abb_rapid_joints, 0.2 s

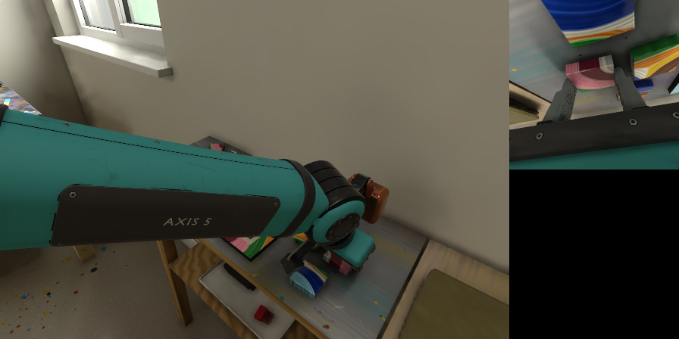R joints 25 -2 117 11 35 -20, 664 -248 21, 48 -10 -87, 20 98 0, 51. Camera 282 -316 448, 68 49 -55, 58 -81 0
MoveAbsJ [24.5,-1.7,117.4,10.9,35.5,-20.3], vmax, fine, tool0;
g_MoveTo 51.2;

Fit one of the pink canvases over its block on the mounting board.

MoveAbsJ [24.3,-3.1,116.0,13.6,39.3,-26.3], vmax, fine, tool0;
g_MoveTo 43.0;
